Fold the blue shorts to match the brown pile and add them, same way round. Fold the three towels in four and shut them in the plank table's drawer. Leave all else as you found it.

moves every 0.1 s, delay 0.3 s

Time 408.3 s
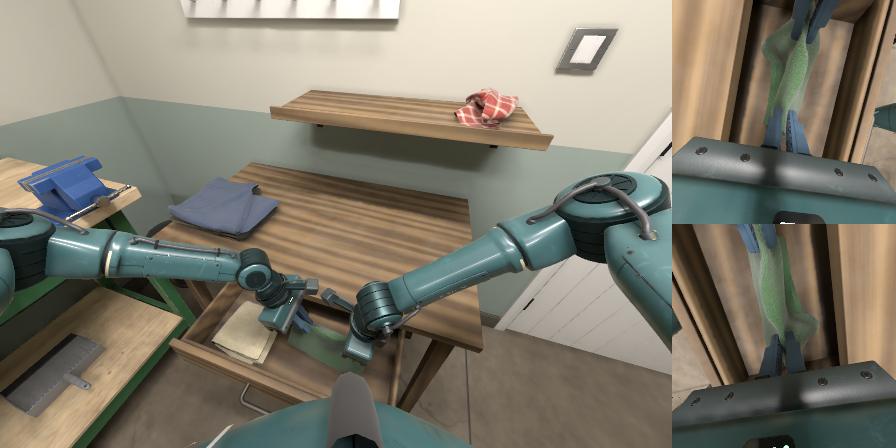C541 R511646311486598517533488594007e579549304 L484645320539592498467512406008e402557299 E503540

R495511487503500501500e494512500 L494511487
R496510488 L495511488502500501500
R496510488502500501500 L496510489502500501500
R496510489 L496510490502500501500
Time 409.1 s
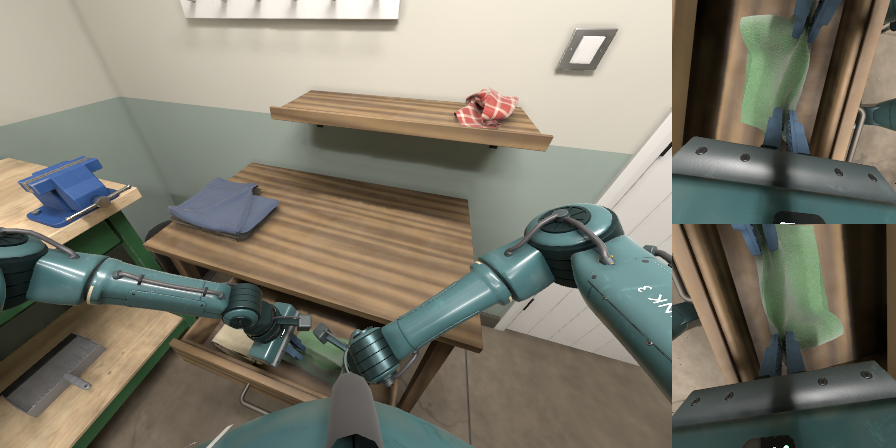C541 R507654300483596522533484593007e576560303 L480654309537593503467516407008e399562295 E503540

R498508494500500501500 L498508494501500501500
R498507495 L498507496501499502500
R499506496 L499506497
R499505496500500500500 L498506497500500501500
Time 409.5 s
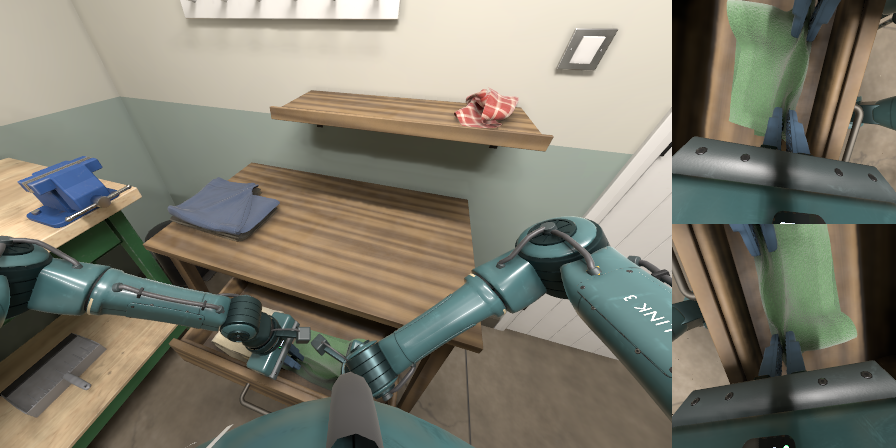C541 R506658297483596522533485593007e575564303 L479657306535594503467515407008e399564294 E503540

R500505497499500500500 L498506497499500501500
R500505497499500501500 L499505498
R500504498 L499504498500500501500
R500504498499500500500 L499504498500500501500
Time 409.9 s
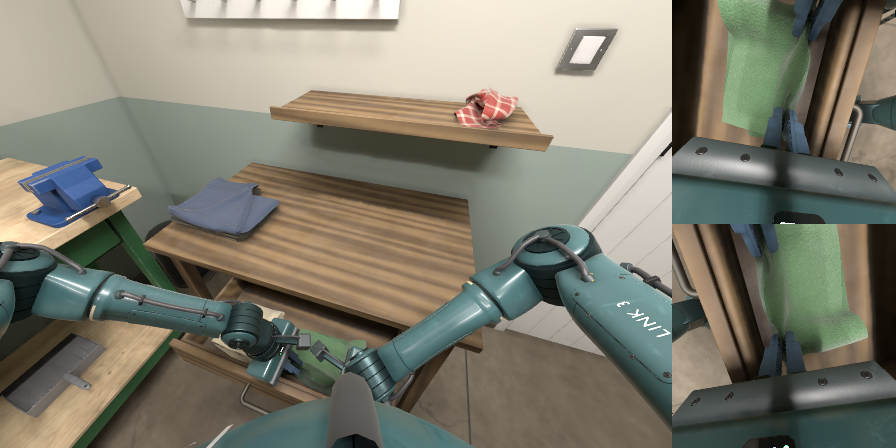C541 R505661296482596521533486593007e574567302 L478660305533594503467514407008e399566294 E503540

R500503498 L499504498499500501500
R500503498 L499503499
Re503505498 L499502500500500501500
L499501500e502497503
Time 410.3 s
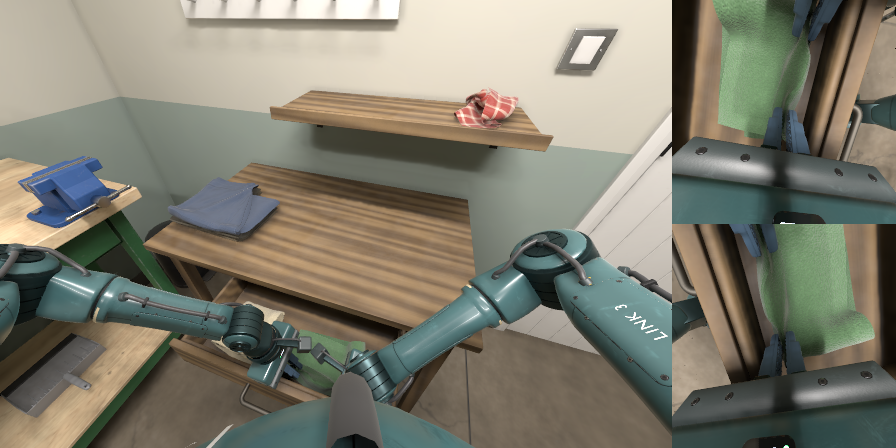C541 R505663295482596520533487594007e574568302 L478662304532595501467512406008e400567294 E503540

Le502497503
hold
R500499501
R501497502 L500498502
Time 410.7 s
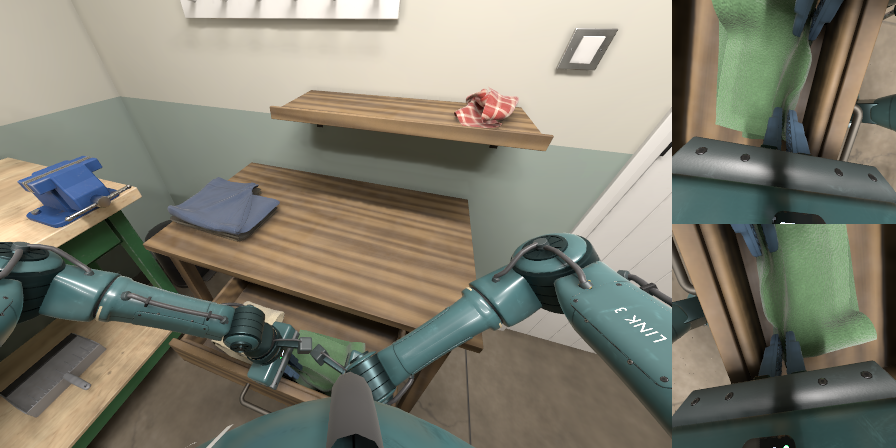C541 R505663295482596520533487594007e575569301 L478662304532595501467512406008e400566295 E503540

R501496503 L500495504501500500500
R502494504 L501494505
R502493505501500500500 L501493506501500499500
R502492506 L502492507
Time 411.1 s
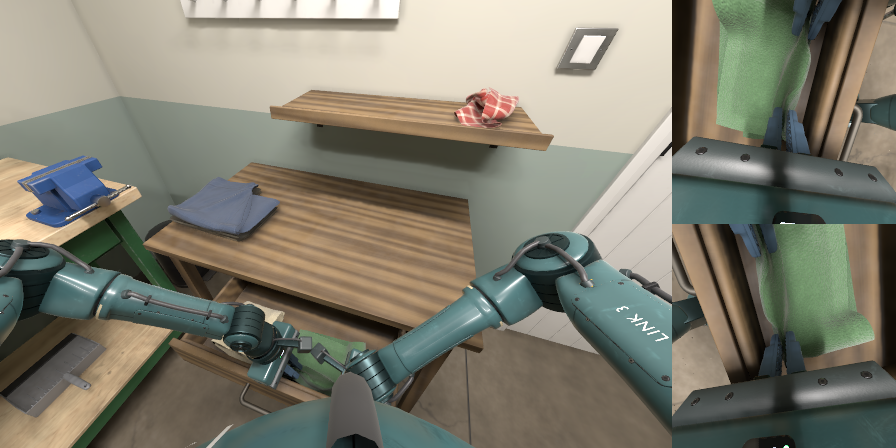C541 R505662295482596520533487594007e575568301 L478661304532595502467513406008e400565295 E503540

R503492507501500500500 L502492508502500499500
R503491508501500500500 L502491509
R503490508502500500500 L502490509
R504489509502500499500 L503489510501500499500
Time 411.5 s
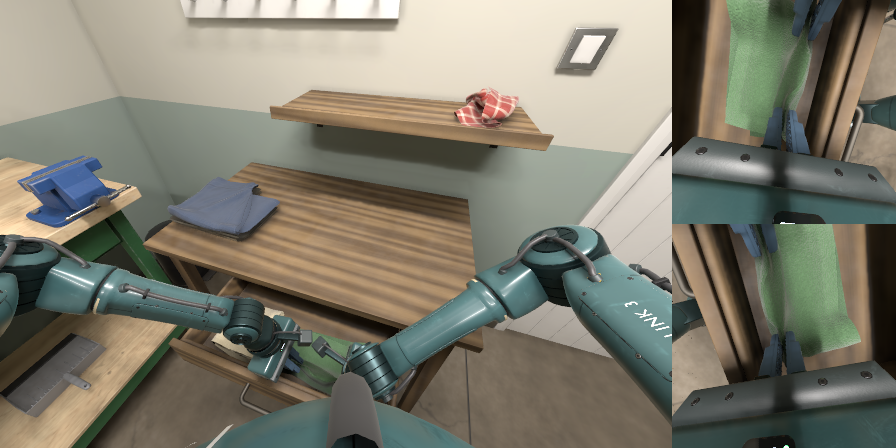C541 R506658298481596520533486594007e577565302 L479658307533594503467514407008e400564296 E503540

R505489510 L503489511502500499500
R505487512501501499500e502484503 L503488513502500499500
R505486513502501499500 L504486514502500499500
R505485515502500498500 L505485516502500499500
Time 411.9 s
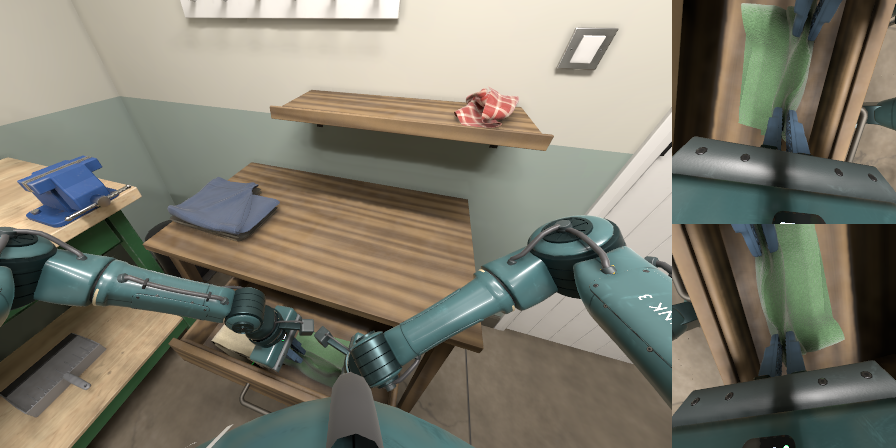C541 R508653302482596522533485593007e579561302 L481653311534594504468516407008e400561296 E503540

R506485516 L505486517502500499500
R506487516502500499500 L505487517502500499500
R506489517502501499500 L505488517503500499500
R506491518503500498500 L506490519504500499500
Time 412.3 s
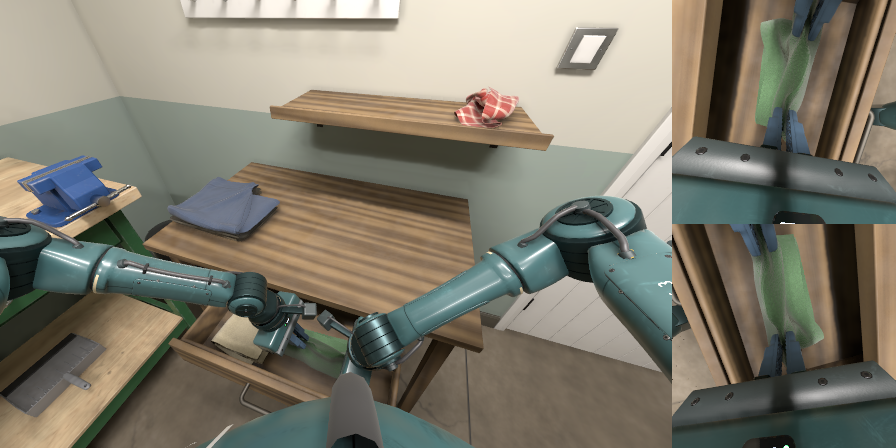C541 R510648307484596524532483593007e580554303 L483647317536593505468518407008e401558298 E503540

R507492519504500498500 L506492520504500499500
R507493518504500498500 L506493519504500499500
R507494517505500499500e502491500 L506494518505500499500
R505496513505500499500e501495500 L504496514505500498500
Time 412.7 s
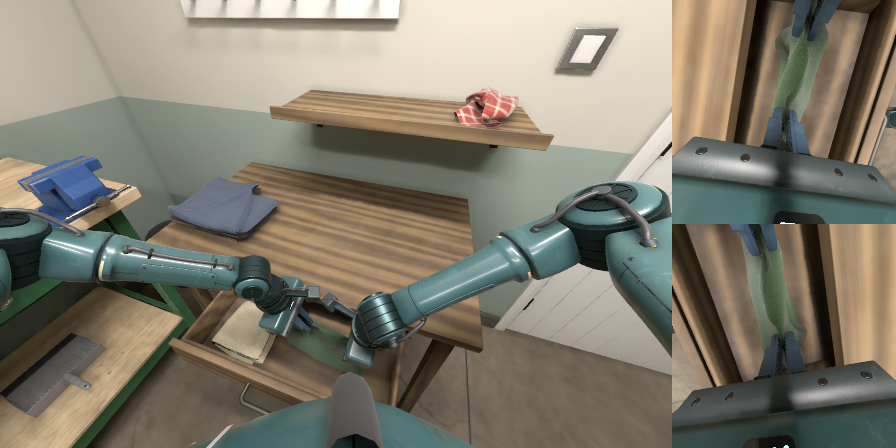C541 R512644315486595527532479592007e582550303 L485643324537592509468522408008e402556299 E503540

R503499509505500498500e500500500 L503499509505500498500
R502502506505500498500e496502501 L501503506506500499500
R501505504505500498500e495506501 L501506504506500499500
R501509502505500498500e495509501 L500509503505500498500
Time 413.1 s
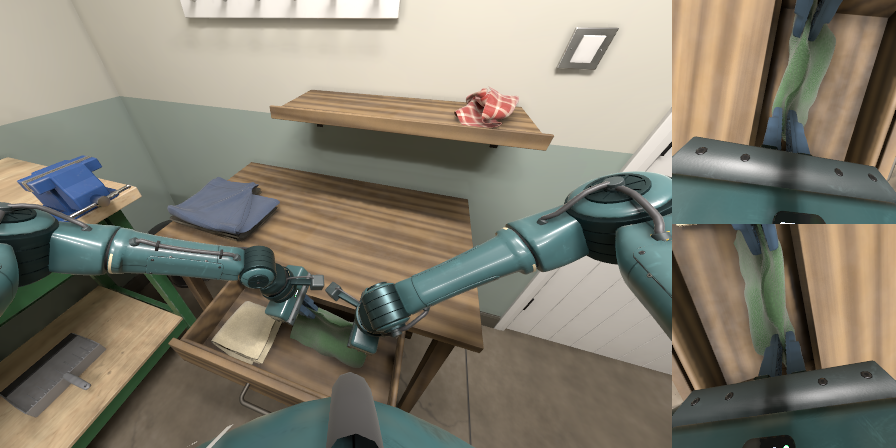C541 R514643321487594533532472591007e582548303 L487642330539591514468528409008e404556300 E503540

R501509502505500498500 L501509503505500498500
R500510500504500499500 L500510501504500499500
R499510499503500500500 L499510499503499499500e500506498
R499510495502500500500 L498510496502499500500
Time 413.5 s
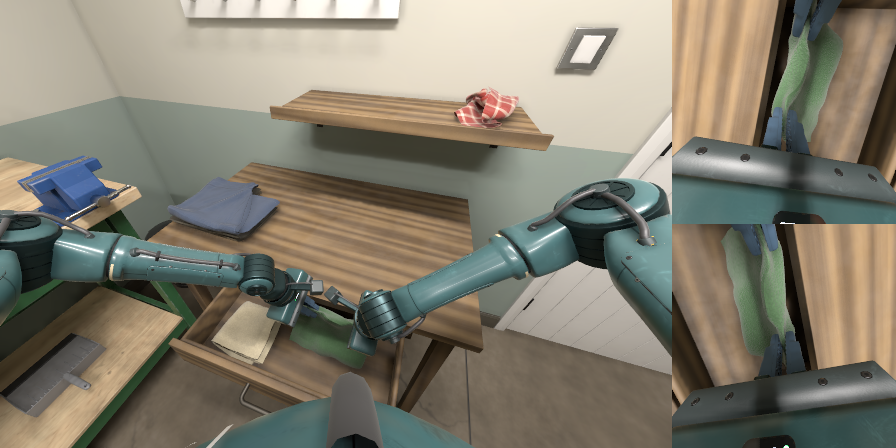C541 R515645322490592539531466589007e580551304 L487645331541589520469535412008e403559299 E503540

R498510493502500500500 L497511494
R497511490 L497511492
R497510490501500501500 L496511491501500501500
R497510489500499501500 L496510490
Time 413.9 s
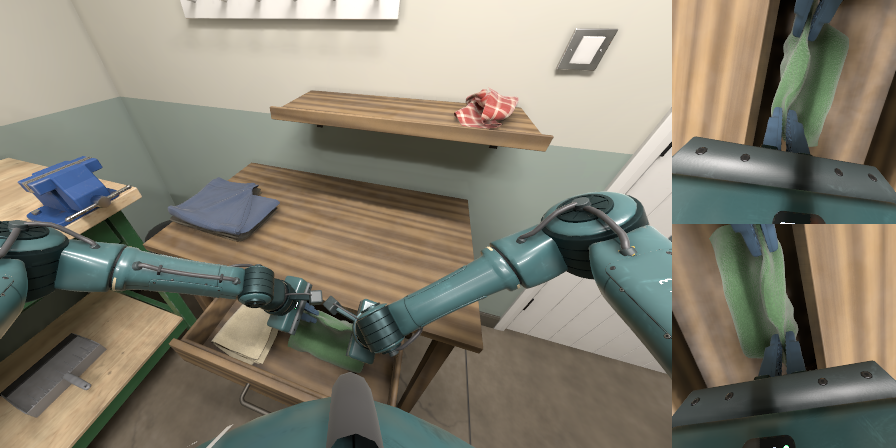C541 R514650320490590542531463588007e579556303 L487650330541588523469537412008e403562298 E503540

R497510490499499501500 L496510490499499501500
R496510489498500501500 L496509490498499502500
R496509489497500501500 L496510490498499502500
R496509489497500501500 L496509490498500502500
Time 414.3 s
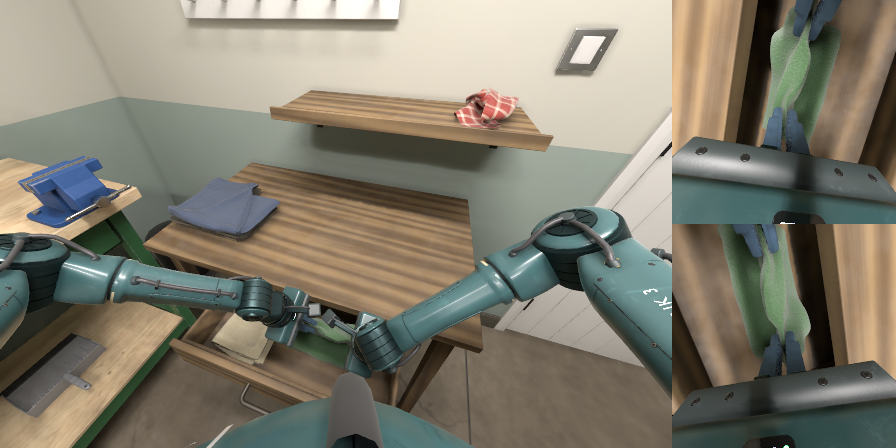C541 R513655316488590541531464588007e578561303 L486654325541589522469536412008e402565297 E503540

R497508489497500501500 L495508490498500502500
R497507489497500501500 L496507490497500502500
R497506490496500501500 L496507490497499502500
R497506491495500501500 L496507491496499503500
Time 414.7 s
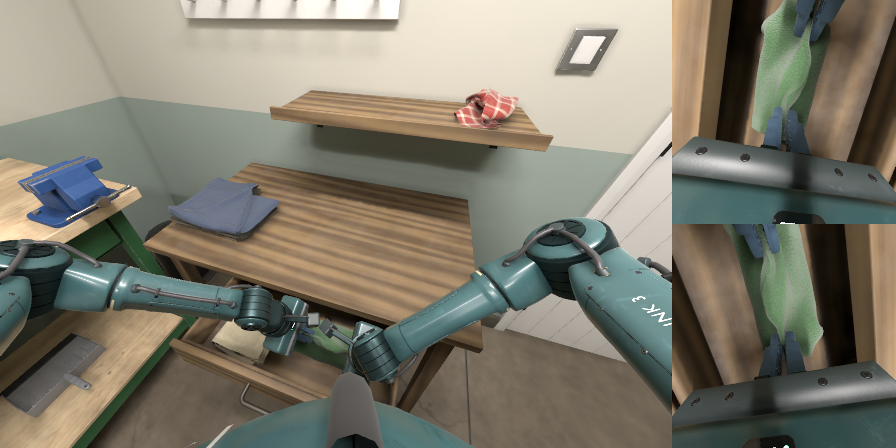C541 R511658312487592538532468589007e577564302 L484658321538590519468532411008e402567296 E503540

R497506491495500502500 L496507491495500503500
R498506491495500502500 L496506493495500503500
R498505491494500502500 L496505493495499503500
R498505492494500501500e505506497 L497505493495499503500
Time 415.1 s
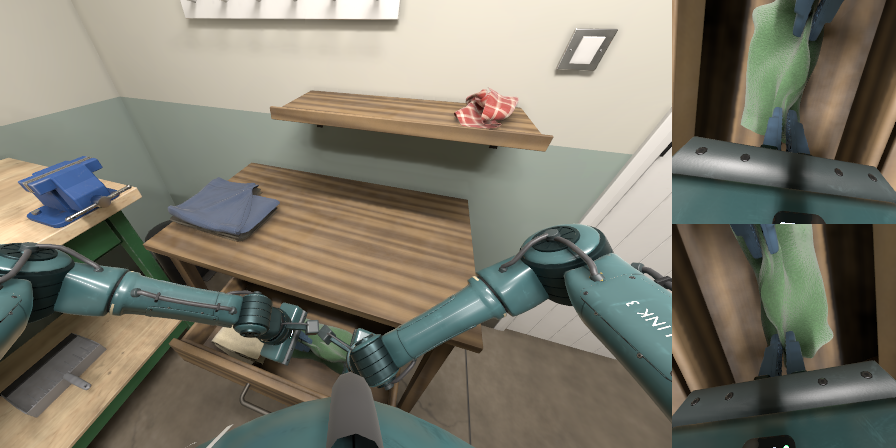C541 R510661308485593532532473591007e577566302 L483660317535592515468527409008e403568296 E503540

R498505492495500501500e507509496 L497505493495500503500
R499505492495500501500e505507497 L497505493495500503500
R499505492495500501500 L497504493495500503500
R500505494496500501500 L498503496
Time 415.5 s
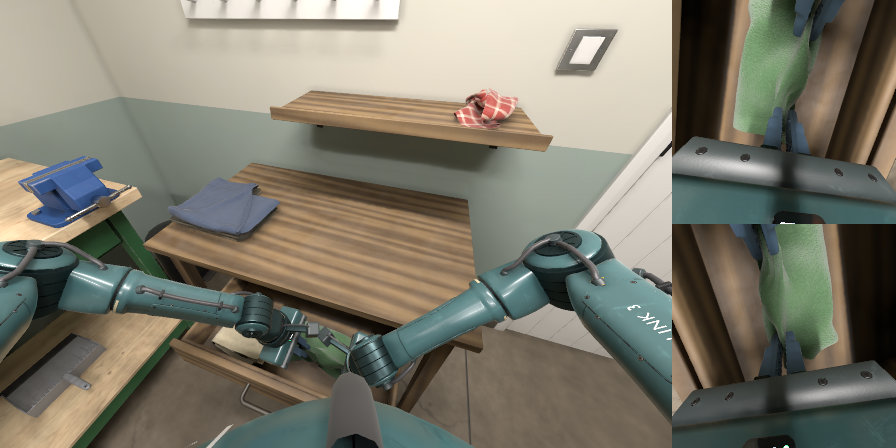C541 R509662306483595527533480592007e578568301 L482661315533594510468521408008e404567297 E503540

hold
hold
R501497497497500500500 L499495499498499500500
R501491497496500500500 L499488500497499500500
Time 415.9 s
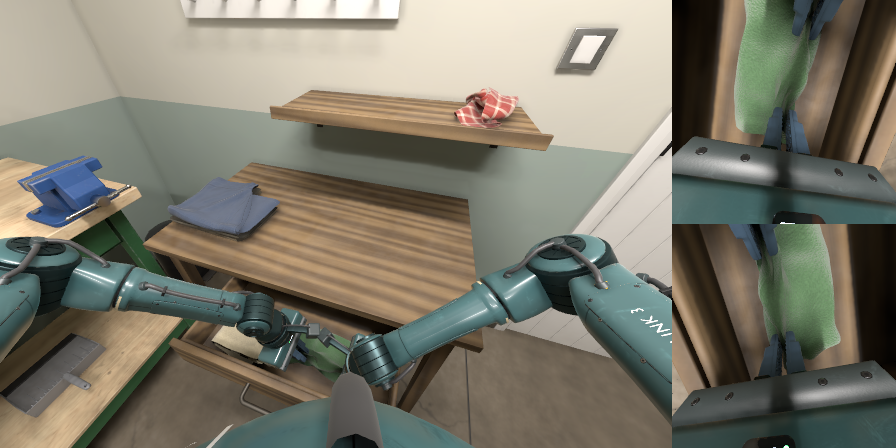C541 R508662304482595524533483593007e579568300 L481662313531595506467517407008e404567298 E503540

R501485499496499499500 L499483500496500500500e498486503
R501481500496499499500 L500479501496500500500e499483504
R501477500496500500500 L500476501496500500500
R501476500496500500500 L500475501496500500500
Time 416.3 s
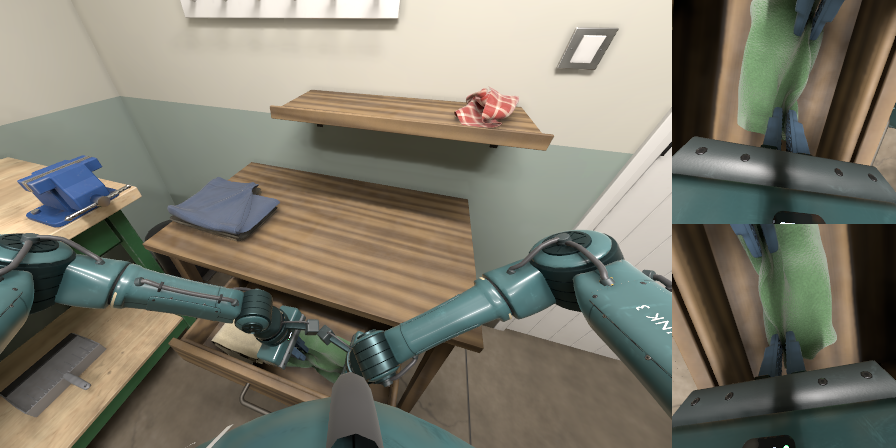C541 R508658303482596521533486593007e580565301 L481658313532595504468514406008e403564298 E503540

R501475499496500499500 L500475500496500499500
R501475499496500499500e503478503 L499475500496500499500
R501476499495500499500e503476503 L499475500496500499500
R501477499495500499500 L500475500496500499500
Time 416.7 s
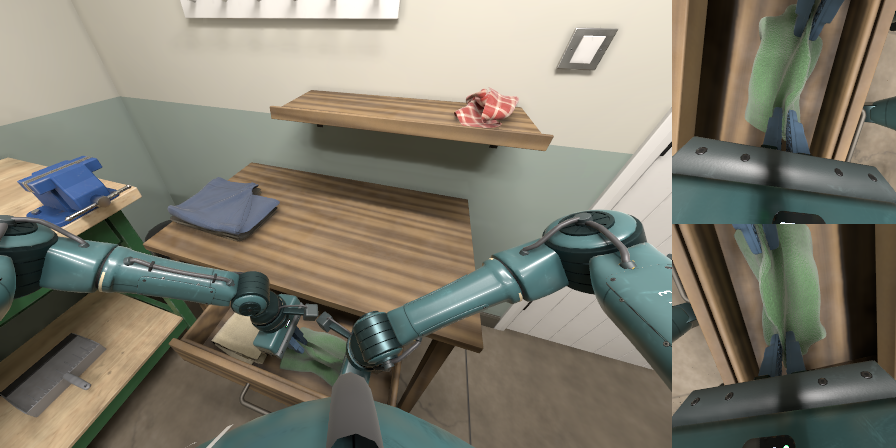C541 R508649303483597516532491594007e582558302 L481648313533594499468510406007e401557298 E503540

R501477499496500499500 L500476499495500499500
R500478499496500499500 L499478499495500499500
R499480499496500499500 L499480499496500499500
R500482499496500499500 L499482499496500499500
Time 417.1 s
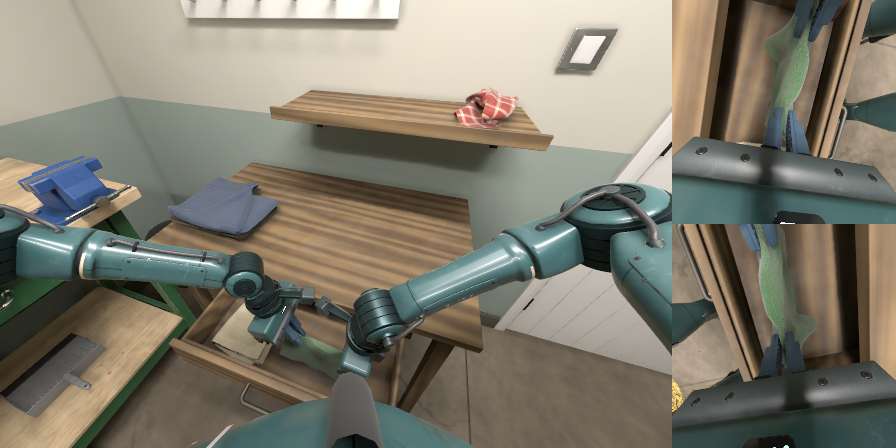C541 R508639303484598510532496594007e583549303 L481637312535593493468505405007e398552297 E503540

R500484499496500499500 L499484499
R500487499 L499487499497500500500
R500492499498500500500 L499492499
L500497500
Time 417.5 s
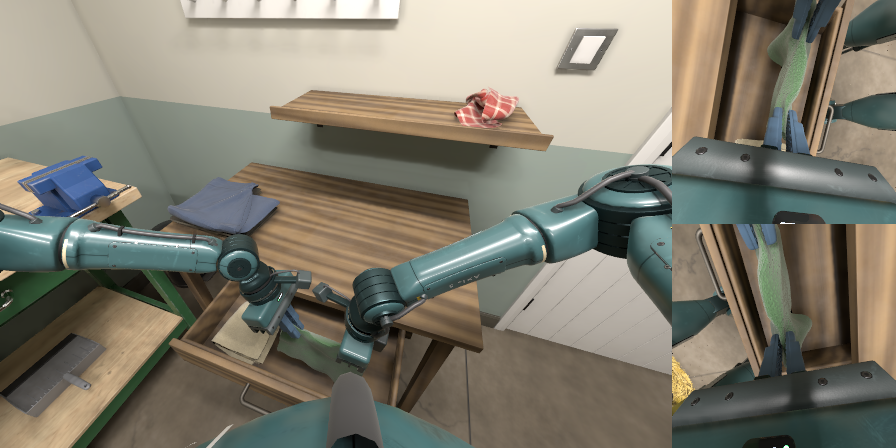C541 R508631302485599505532500595007e583544303 L481629312537592488468501405007e396550295 E503540

hold
hold
hold
hold
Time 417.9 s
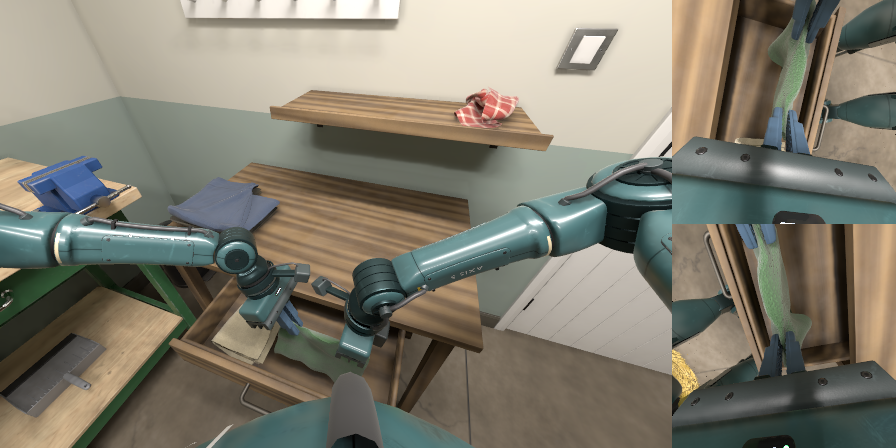C541 R508629302485599503532502595007e584543303 L481627312537592487468499405007e396549295 E503540

hold
hold
hold
hold
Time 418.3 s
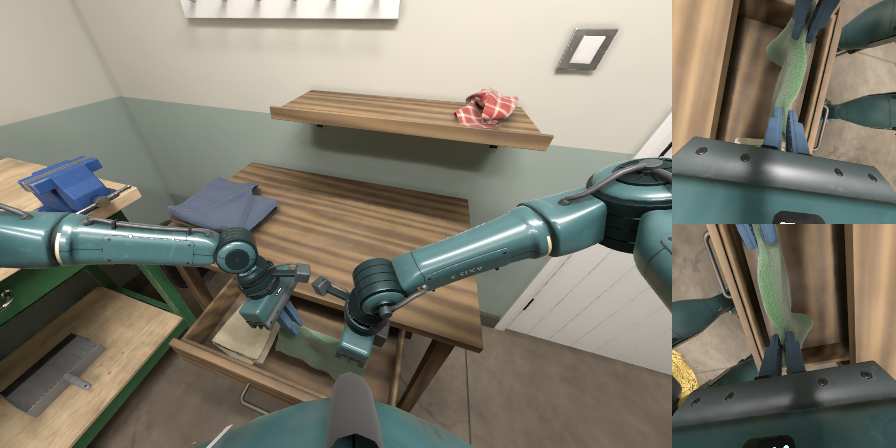C541 R508629302485599503532502595007e584543303 L481627312537592487468499405007e396549295 E503540

hold
hold
hold
hold
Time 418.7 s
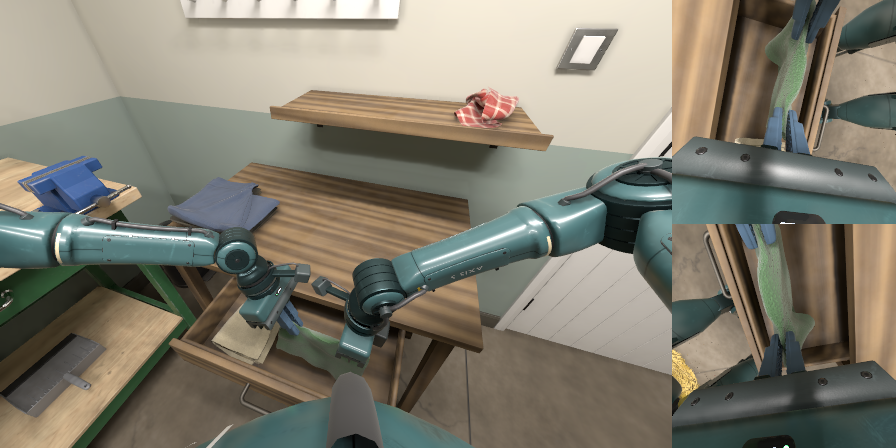C541 R508629302485599503532502595007e584543303 L481627312537592487468499405007e396549295 E503540

hold
hold
hold
hold
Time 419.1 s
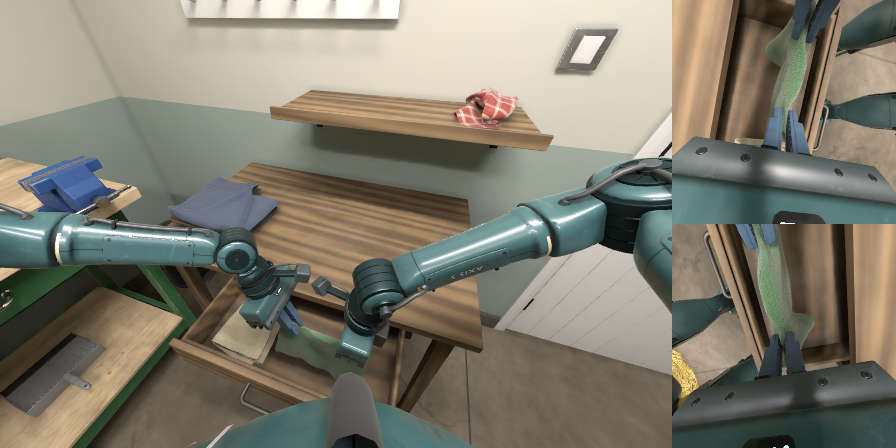C541 R508629302485599503532502595007e584543303 L481627312537592487468499405007e396549295 E503540

hold
hold
hold
hold
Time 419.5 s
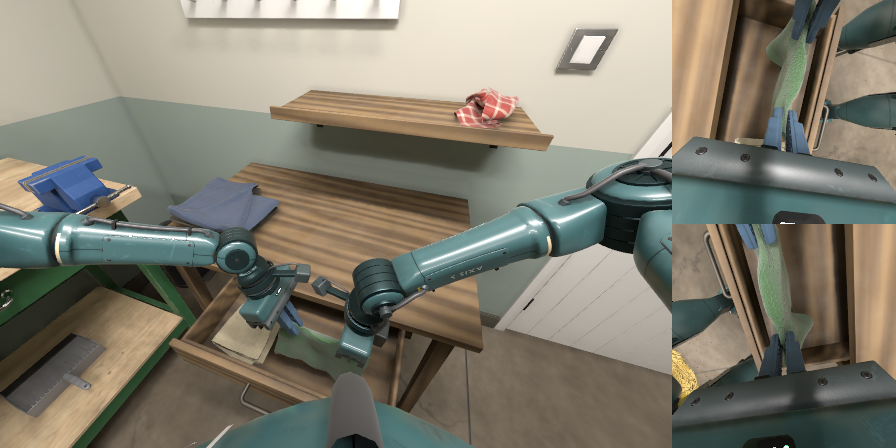C541 R508629302485599503532502595007e584543303 L481627312537592487468499405007e396549295 E503540

hold
hold
hold
hold
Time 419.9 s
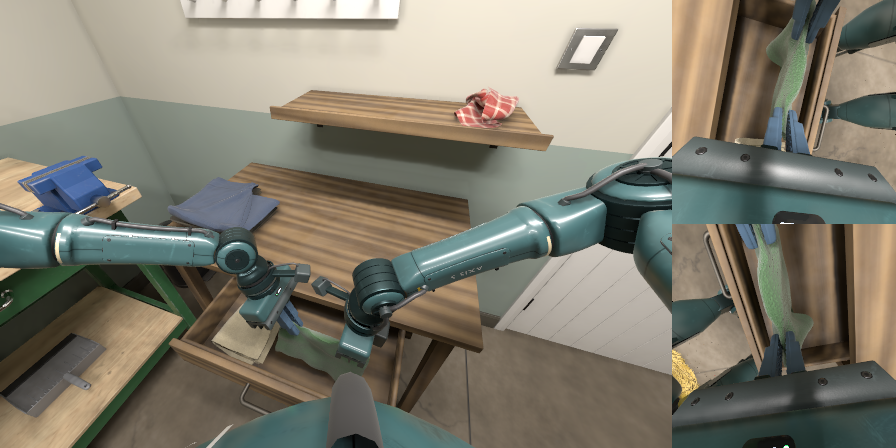C541 R508629302485599503532502595007e584543303 L481627312537592487468499405007e396549295 E503540

hold
hold
hold
hold
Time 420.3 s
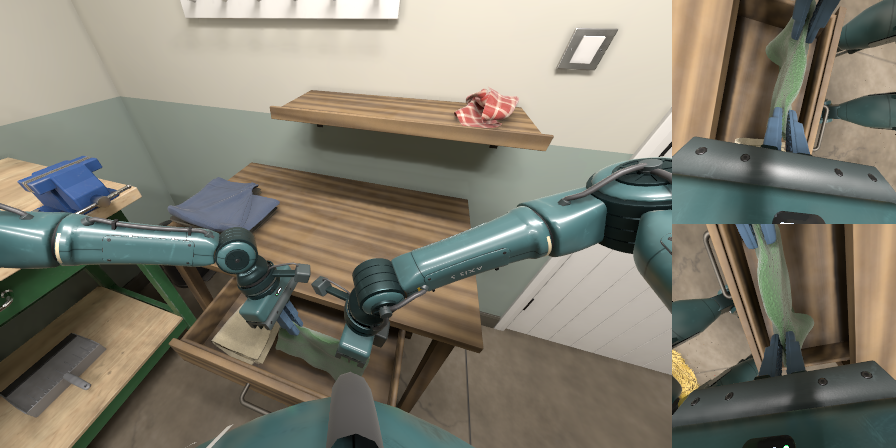C541 R508629302485599503532502595007e584543303 L481627312537592487468499405007e396549295 E503540

hold
hold
hold
hold
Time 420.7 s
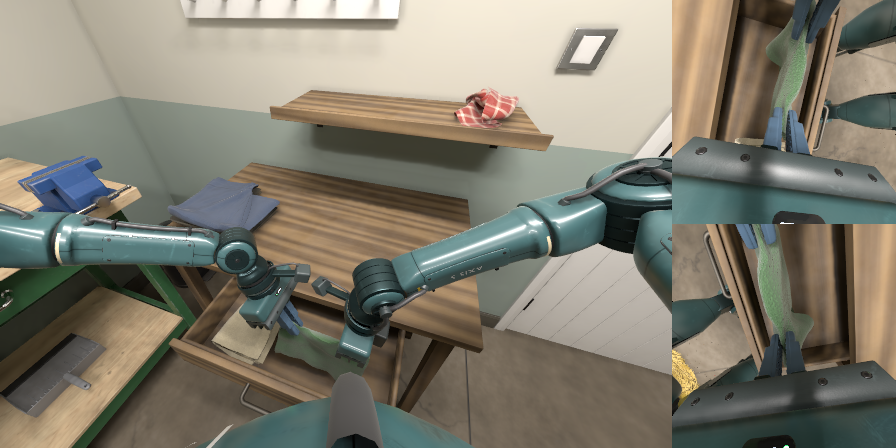C541 R508629302485599503532502595007e584543303 L481627312537592487468499405007e396549295 E503540

hold
hold
hold
hold
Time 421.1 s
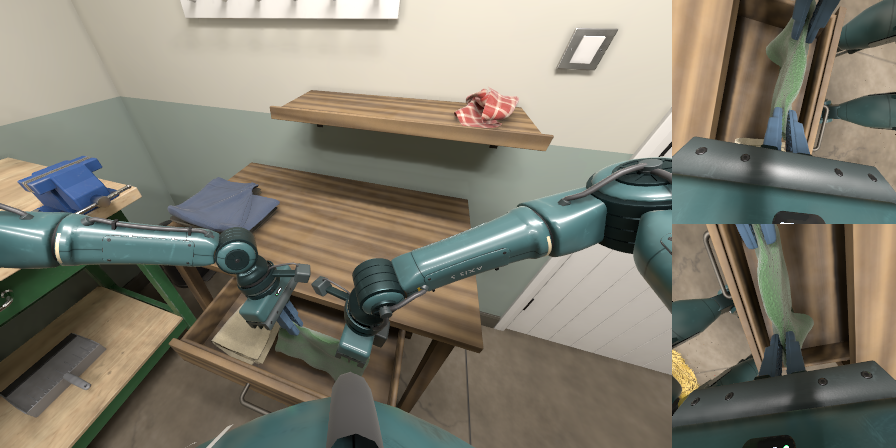C541 R508629302485599503532502595007e584543303 L481627312537592487468499405007e396549295 E503540

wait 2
R501501504500500499500 L501501504500500499500e503499502
R502501507501500498500 L502502508e504500503
R503502509 L503502510501500499500e502501502
R504502510501500499500 L503502509501500498500e503502502
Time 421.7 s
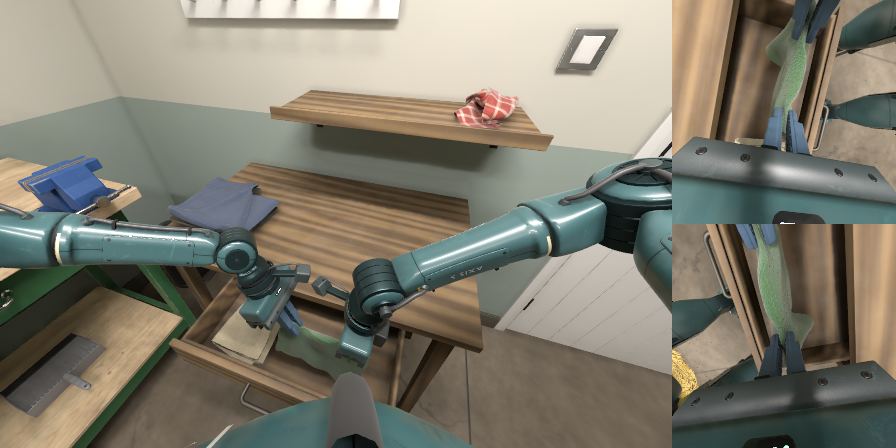C541 R508629302485599504532501595007e584543303 L481628312537592487468499405007e396549295 E503540

R504502510502500498500 L504503510501500498500
R504503511502500498500 L503503510501500498500
R503503511502501498500 L504503511502500498500
R504503511502501498500 L504504511502500498500
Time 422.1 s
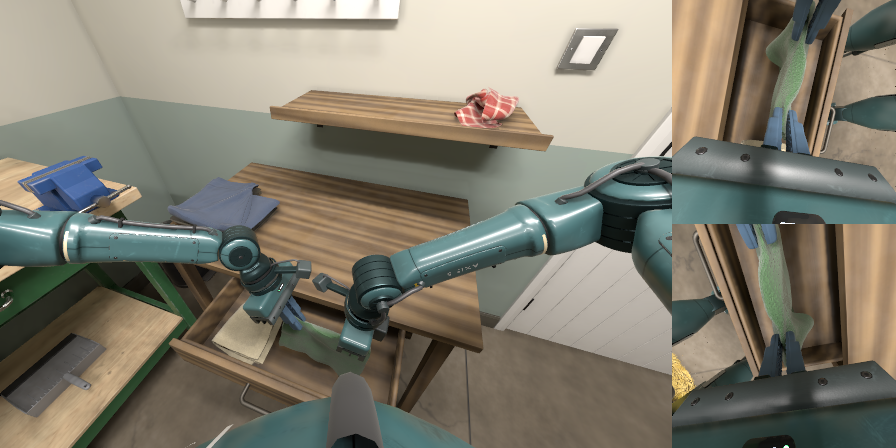C541 R509630306487599506532499595007e583543303 L482629316539591488468502405007e397550296 E503540

R504504511502500497500 L504504511501500498500
R504505512502500497500 L504505512501500498500
R504505512502500498500 L504505513502500498500
R505506514503500498500 L505506514503500498500
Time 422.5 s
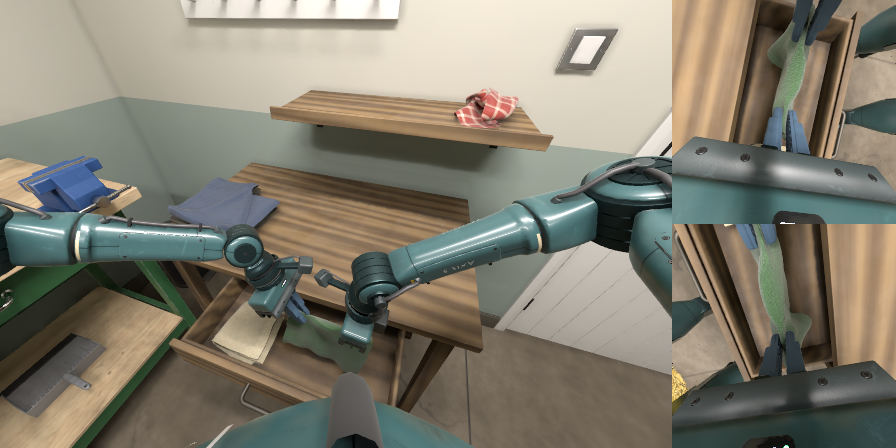C541 R511631312491599509533494594007e582543303 L484630321542590491468505406007e398552297 E503540

R505507514503500498500e497500501 L505507514503500498500
R505508514503500498500e497500502 L505508514503500498500
R504507513503500498500 L504507513504500498500
R503508510503500498500 L504507510504500498500
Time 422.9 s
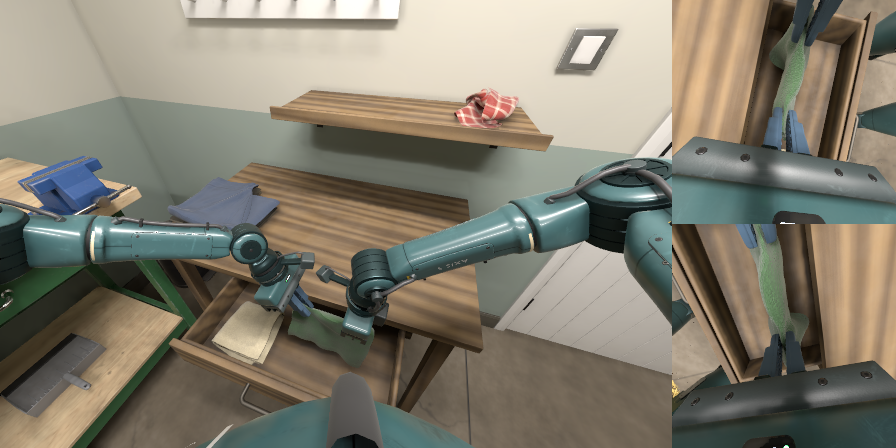C541 R513634317494599512533490594007e581544304 L486633327545589493468509406007e401554298 E503540

R502508506503500499500 L502508506503500498500
R501507503503500499500 L501508504503500499500
R500507501503500499500 L500508501503500499500
R500508500 L500508500
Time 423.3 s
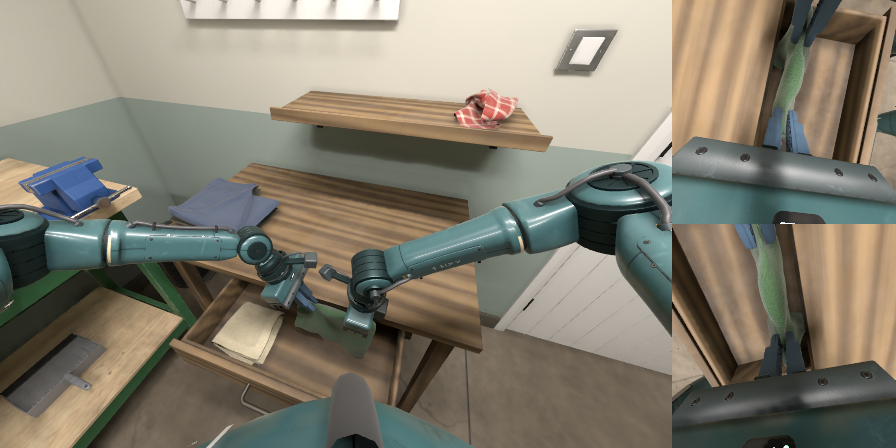C541 R515637321497599516532486594007e580546304 L487636331547588497468514406007e402557299 E503540

R500508500502500500500 L500507500502500499500
R500507501502500499500 L500507500
R500506500502499500500 L500507499502499500500
R499506498 L499506499
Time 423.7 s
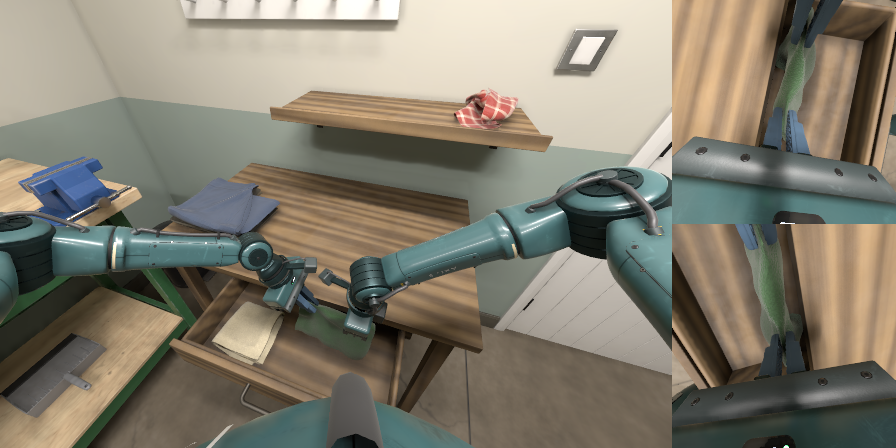C541 R515641322497598518532483593007e579548304 L487640331548588499468516407007e403559299 E503540

R498506493502500501500 L498505494502500501500
R496505489502500502500 L496505490502500502500e498496500
R495504486501499502500 L495505487502499502500e496495499
R495504485501499502500 L495505485501499502500e496497498
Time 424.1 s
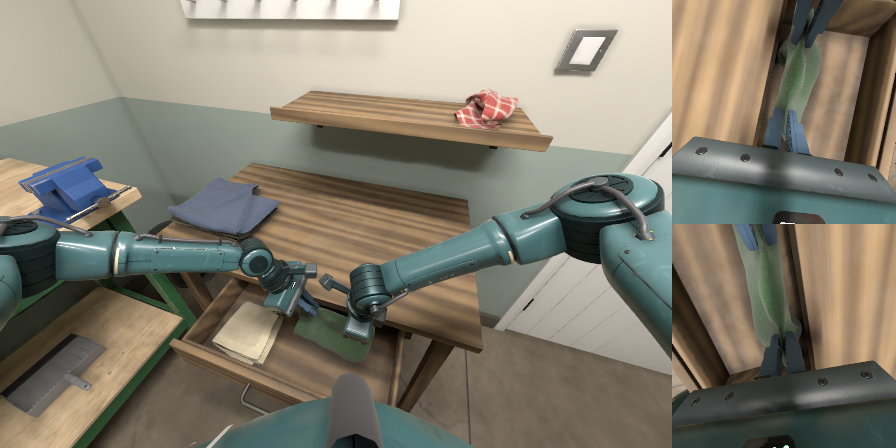C541 R514643321497598520532482593007e578550304 L487643331548588501469518407007e402560298 E503540

R495505485501500502500 L495506485501500502500
R495507486501500502500 L495506486501500502500
R496509486501499502500e498507500 L495508486501500502500
R496509487501499502500 L495509487501499502500
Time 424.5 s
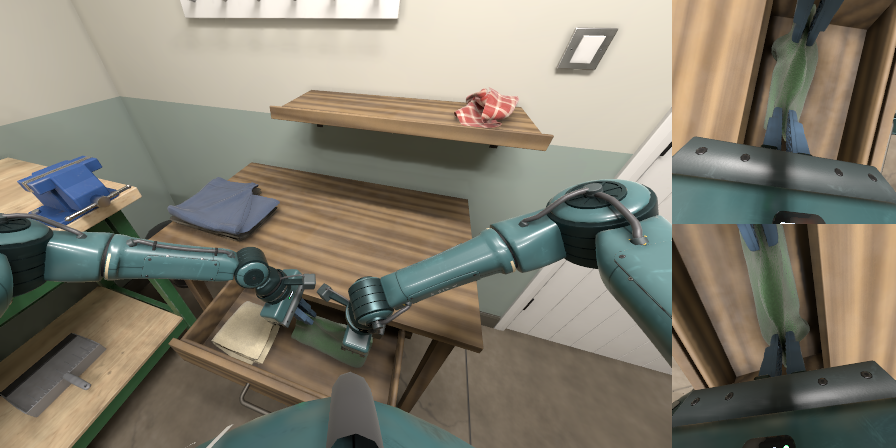C541 R512645315494597522532481593007e578552304 L485644325545589502469518407007e401558298 E503540

R496509487501500502500 L495509488501499502500
R495509487501500502500 L496509489501500502500
R496509489501499502500 L496510489501500502500
R497509490501499502500 L496510489501499502500
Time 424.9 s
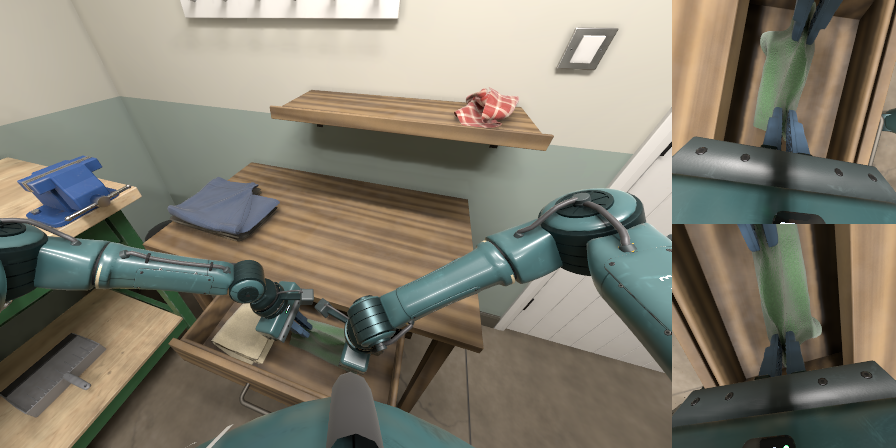C541 R511648310491597523532481593007e578555304 L483647319542591504469518407007e400559296 E503540

R497509491501500502500 L496509490501499502500
R497509491500500502500 L497509491
R497509491 L497509493501500502500
R498509492500500501500 L497509493
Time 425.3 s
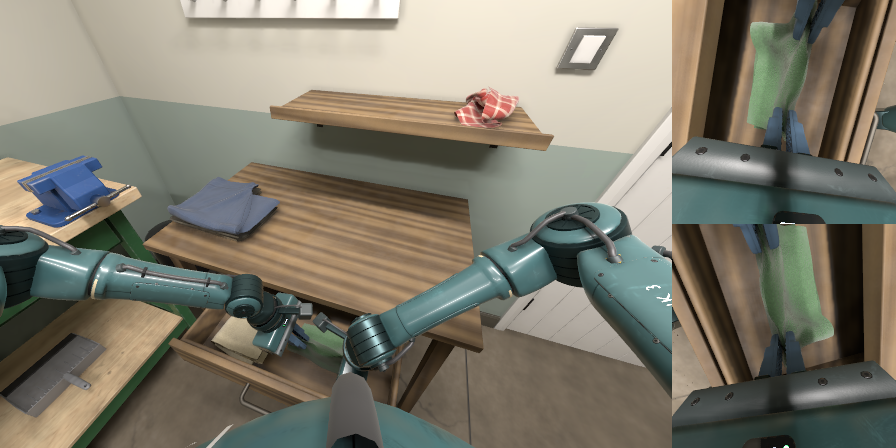C541 R509652305488596524532481593007e577560303 L482651314539592504469518407007e399561295 E503540

R498508493 L498508494500500501500
R499507495500499501500 L498508495500500501500
R499507496500499502500 L498507496500500502500
R499506496499500502500 L498506496500499502500
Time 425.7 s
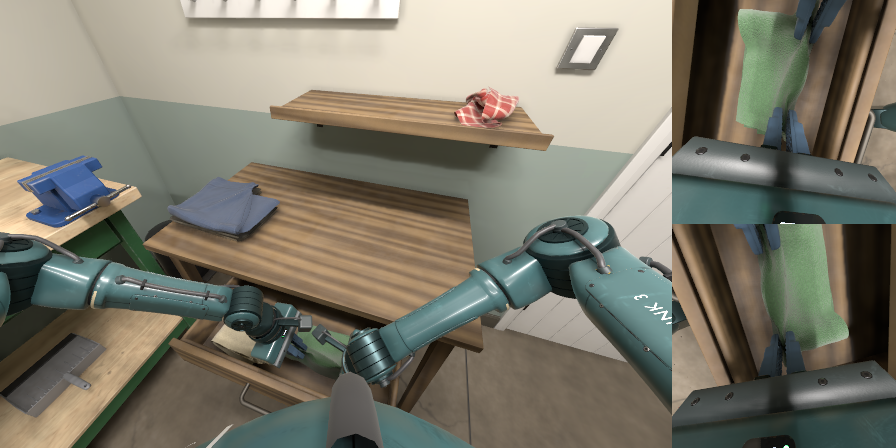C541 R508656301486596523532482593007e577564302 L481655311537593505468517407007e399564295 E503540

R499505496 L498505497499499502500
R499505496499500501500 L498505497
R499505497e498501500 L498505498499500502500
R499504497499500501500 L499505498
